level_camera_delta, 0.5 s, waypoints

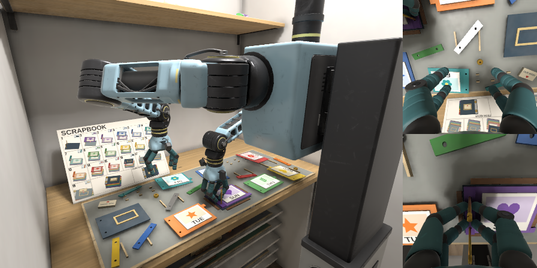R 45 468 727, 0 100 0, 81 0 59, 3, tips 19 -10 129, 19 10 129, -19 10 130, -19 -10 130. L -158 372 780, 0 100 0, -86 0 -51, 72, tips 19 44 131, 19 -44 131, -19 -44 131, -19 44 131. Base. Camera 501, 0 29 96, 100 1 0

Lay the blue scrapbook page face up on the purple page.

R500480500500500500521t500489502i500511502m500510502r500488501 L500500500500500500501t500500500i500499500m500499500r500501500 B500500500
